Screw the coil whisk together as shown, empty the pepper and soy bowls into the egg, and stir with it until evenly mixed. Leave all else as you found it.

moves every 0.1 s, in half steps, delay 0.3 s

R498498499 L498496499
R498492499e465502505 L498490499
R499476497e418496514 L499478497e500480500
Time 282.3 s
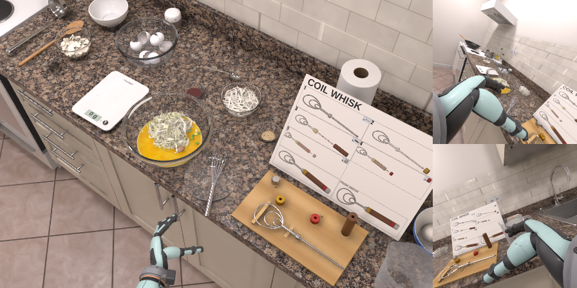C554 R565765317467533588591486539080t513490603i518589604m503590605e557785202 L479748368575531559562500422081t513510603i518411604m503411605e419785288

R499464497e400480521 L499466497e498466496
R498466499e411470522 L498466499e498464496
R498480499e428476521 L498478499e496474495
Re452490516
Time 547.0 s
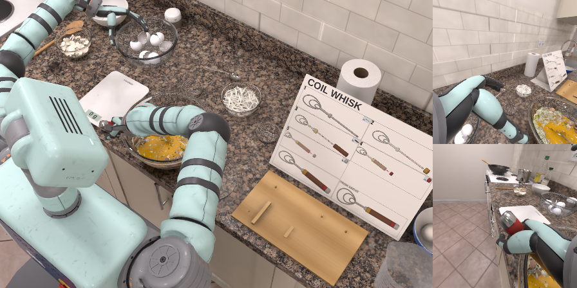C554 R418778455450582473472514595000t527552591i518533560m505530555e493701402 L433735519541568440417500444081t513515601i517407602m504406603e361717470

Rt499492504i500501508m500503509
Rt497476510i499514534m499518537
Rt492471510i499534542m499534546
Rt490473507m499539538
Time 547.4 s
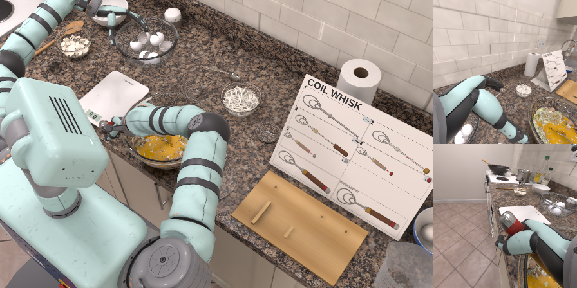C554 R418778455450582473472514595000t527549593i518533561m505529556e493701402 L433735519541568439417500444081t513515601i517407602m504406603e361717470

Rt491481503i500522512m499525516
Rt493488501i500508502m500511504
Rt495493500
Rt497496500i500503501m500502501
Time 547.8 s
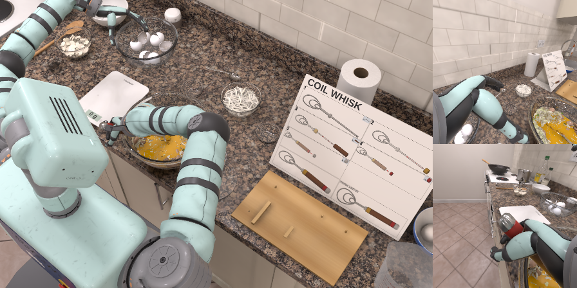C554 R418778455450582473472514595022t521523603i517559603m504556601e493701402 L433735519541568439417500444081t513515601i517407602m504406603e361717470

hold
hold
Rm500501500
hold
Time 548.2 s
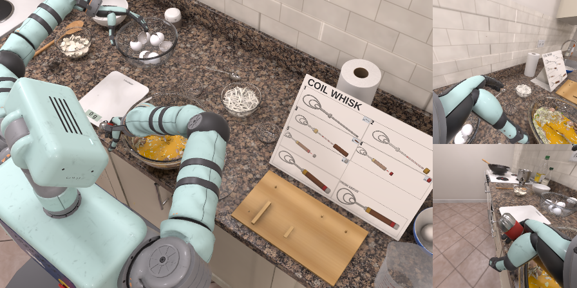C554 R418778455450582473472514595043t514512604i517567605m504567605e493701402 L433735519541568439417500444081t513515601i517407602m504406603e361717470

hold
hold
R502484501
R506468506e515504497
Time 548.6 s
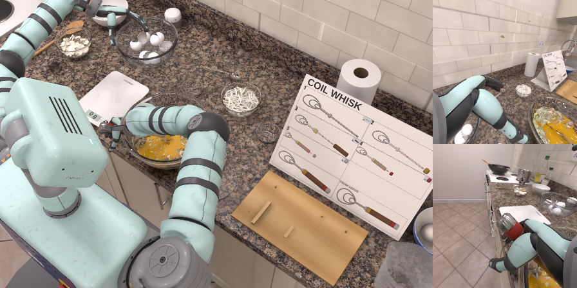C554 R418778455450582473472514595045t513511604i517568605m504568605e493701402 L433735519541568439417500444081t513515601i517407602m504406603e361717470

R515454511
R525448512
R533444510502502501500
R540444507502504504500
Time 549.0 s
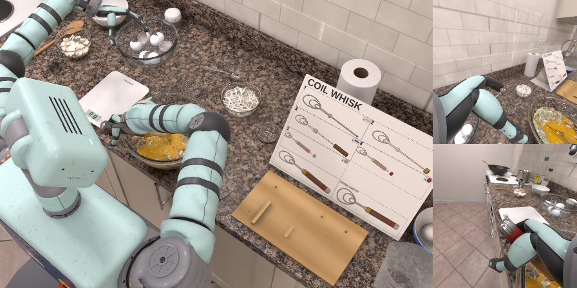C554 R418775456450582473472514595045t513511604i517568605m504568605e494700402 L433735519541568439417500444081t513515601i517407602m504406603e361717470

R549446496501508505500
R557448485503512506500
R569452473506518510500
R582454462506522513500
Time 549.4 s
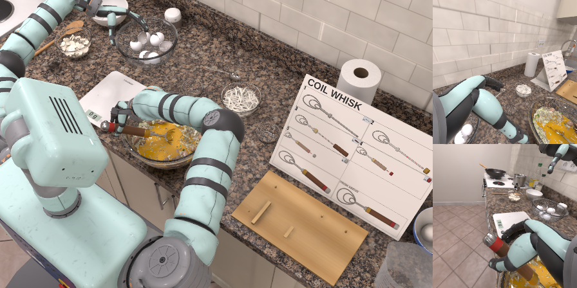C554 R425764459449582475474513596045t513511604i517568605m504568605e502695400 L433735519541568439417500444081t513515601i517407602m504406603e361717470

R586456455505524515500
R588458452505524515500e524410447
R589458450505526515500e530426441
R589458450505526515500e542448436
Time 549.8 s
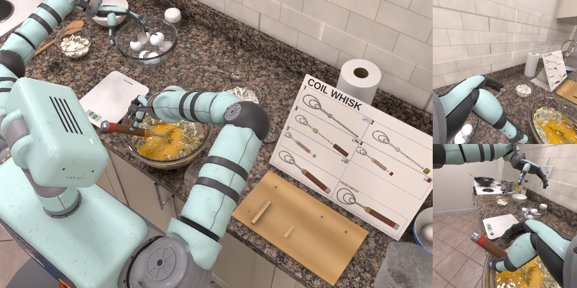C554 R440753455440579486486507599045t513511604i517568605m504568605e513679392 L433735519541568439417500444081t513515601i517407602m504406603e361717470

R588460452507526516500e551466432
R583462456506524513500e554476432
R552476470502516508500
hold
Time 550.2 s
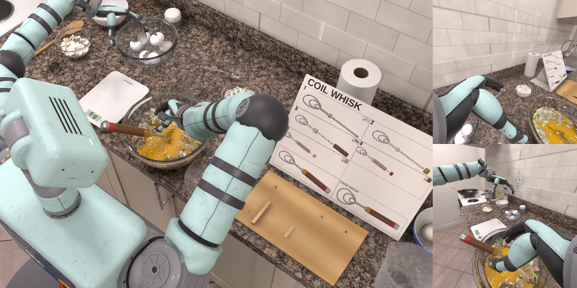C554 R460744446430572503506502600045t513511604i517568605m504568605e519661379 L433735519541568439417500444081t513515601i517407602m504406603e361717470

R499498497500500500500
hold
hold
hold
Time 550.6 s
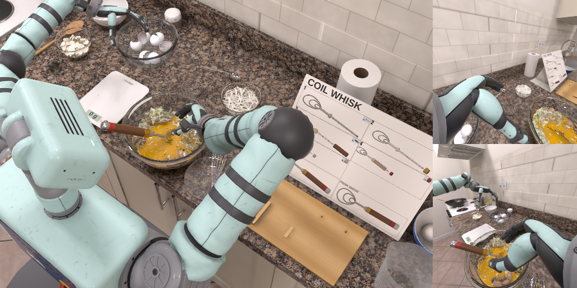C554 R471739440427567514518500598045t513511604i517568605m504568605e526657369 L433735519541568440417500444081t513515601i517407602m504406603e361717470

hold
hold
hold
hold
